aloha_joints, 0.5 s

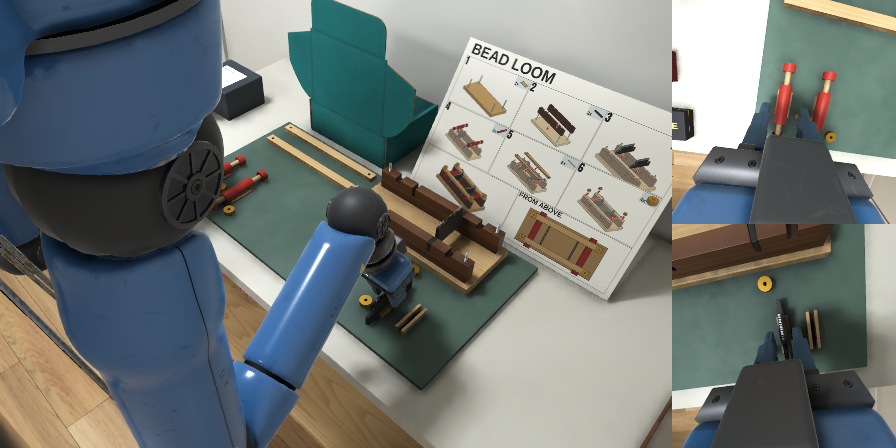R joints -14 -9 120 -5 -92 13, 438 -146 49, 34 0 -94, -1 -100 0, 25. L joints 20 -7 123 7 -96 -18, 436 315 74, 36 0 -93, -1 -100 0, 40. Torso joints 720. Base. Camera -16 -481 734, 51 51 -69, 70 -72 -1
[0.348, -0.127, 2.144, 0.125, -1.672, -0.321, 0.43, -0.244, -0.157, 2.094, -0.086, -1.598, 0.233, 0.26, 0.720, 0.000, 0.000, 0.000]

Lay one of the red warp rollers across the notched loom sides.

[0.348, -0.127, 2.144, 0.125, -1.672, -0.321, 0.43, -0.245, -0.159, 2.095, -0.086, -1.595, 0.233, 0.00, 0.720, 0.000, 0.000, 0.000]
